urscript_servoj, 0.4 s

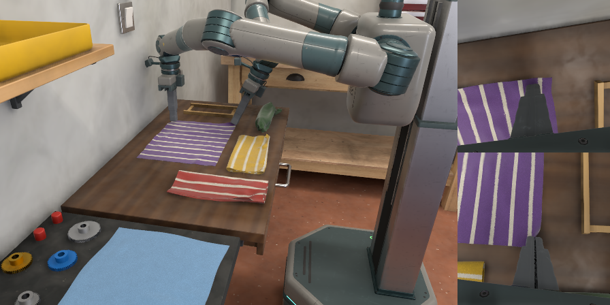R joints 110 15 -118 131 -115 69 128, 508 -26 836, 41 5 -91, -9 -99 -9, 1. L joints 101 1 -119 56 116 -74 48, 736 -6 835, -1 0 -100, -1 -100 0, 0. Torso joints 595. Base. Camera 279 1210 1333, 18 -88 -45, -98 -20 1
servoj([1.9146, 0.2659, -2.0600, 2.2840, -2.0080, 1.2073, 2.2398]) # right
rq_move(253) # right
servoj([1.7704, 0.0196, -2.0788, 0.9853, 2.0328, -1.2840, 0.8383]) # left
rq_move(255) # left
set_torso([0.595])
set_base([0.000, 0.000, 0.0000])

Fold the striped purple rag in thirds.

rq_move(255) # right
servoj([1.7662, -0.0138, -2.0837, 0.9551, 2.0273, -1.3014, 0.8460]) # left
rq_move(225) # left
set_base([0.000, 0.000, -0.0005])
